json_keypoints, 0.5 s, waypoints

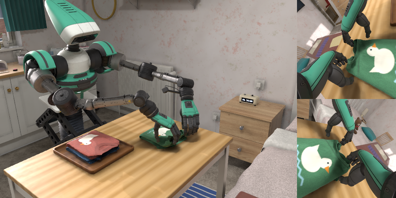R 711 -9 46, 0 0 -100, 78 62 0, 52, tips 15 13 124, 21 81 126, 4 81 125, -12 81 122, -28 83 109. L 724 122 46, -1 -2 -100, -71 70 -1, 53, tips 15 -13 125, 21 -80 126, 4 -81 125, -13 -81 122, -27 -83 109. Base. Camera 1339 -851 604, -61 71 -33, 76 65 -2
{"right": {"points": [710.9, -9.2, 165.6, 683.1, -31.6, 45.5, 739.7, 13.7, 45.8], "thumb": [14.9, 13.1, 124.4], "index": [20.7, 80.6, 125.5], "middle": [3.8, 80.6, 125.4], "ring": [-12.3, 80.9, 122.0], "little": [-28.0, 83.1, 109.4]}, "left": {"points": [725.9, 124.7, 165.5, 698.5, 147.5, 45.3, 750.1, 96.5, 45.7], "thumb": [15.4, -13.0, 124.5], "index": [20.7, -80.4, 125.6], "middle": [3.7, -80.7, 125.3], "ring": [-12.9, -81.1, 122.0], "little": [-27.3, -82.9, 109.5]}, "base": [0.0, 0.0, 0.000]}

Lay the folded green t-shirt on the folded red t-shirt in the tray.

{"right": {"points": [701.8, -7.8, 138.4, 668.8, -38.1, 18.2, 735.7, 22.6, 18.5], "thumb": [14.9, 4.1, 124.4], "index": [20.7, 89.6, 125.5], "middle": [3.8, 89.6, 125.4], "ring": [-12.4, 89.9, 122.1], "little": [-28.0, 92.1, 108.4]}, "left": {"points": [715.3, 119.3, 137.6, 682.5, 149.4, 17.4, 744.8, 83.9, 17.9], "thumb": [15.4, -4.0, 124.5], "index": [20.7, -89.4, 125.6], "middle": [3.7, -89.7, 125.3], "ring": [-12.9, -90.1, 122.0], "little": [-27.6, -91.5, 108.1]}, "base": [0.1, -0.1, 0.000]}
